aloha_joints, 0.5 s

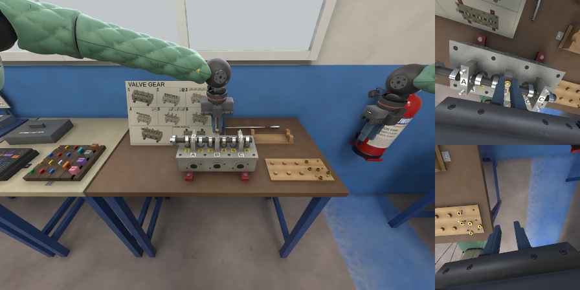R joints -23 115 13 110 108 -71 17, 653 -563 152, 0 0 -100, 14 -99 0, 28. L joints 117 27 -114 110 -71 72 77, 690 -2 163, 0 0 -100, 3 -100 0, 12. Torso joints 562. Base. Head 0 39. Camera 148 -5 531, 77 0 -64, 0 -100 0
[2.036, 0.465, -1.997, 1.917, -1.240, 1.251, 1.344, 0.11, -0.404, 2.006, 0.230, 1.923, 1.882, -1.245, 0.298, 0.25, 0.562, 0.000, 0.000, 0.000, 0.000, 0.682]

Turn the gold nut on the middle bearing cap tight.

[1.951, 0.495, -1.897, 1.918, -1.303, 1.327, 0.284, 0.00, -0.405, 2.006, 0.230, 1.923, 1.881, -1.245, 0.298, 0.25, 0.562, 0.000, 0.000, 0.000, 0.000, 0.682]
